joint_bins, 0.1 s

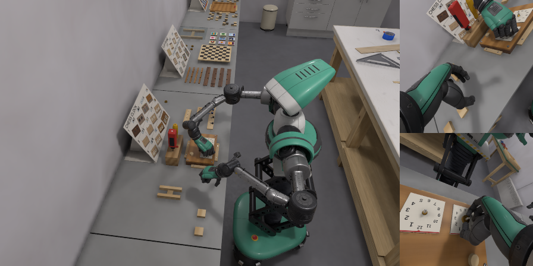R joints 90 13 -98 66 123 -91 -109, 445 2 904, 1 -1 -100, -94 35 -1, 7, tips 17 31 106, 18 62 108, 7 44 68, -10 40 60, -21 40 55. L joints 53 99 -50 137 81 -49 20, 392 267 994, 0 0 -100, -91 42 0, 44, tips 15 -17 124, 24 -77 125, 7 -77 125, -10 -40 66, -21 -39 59. Torso joints 270. Base. Camera 334 1166 2155, 9 -73 -68, -99 -13 1

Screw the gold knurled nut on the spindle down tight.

128 144 127 149 126 156 165 0 129 128 128 128 128 128 128 128 128 128 128 128 128 128 128 128 128 128 128 128 128 128 118 128 128 128 128 128 128 128 128 128 128 128 128 128 128 128 128 128 128 128
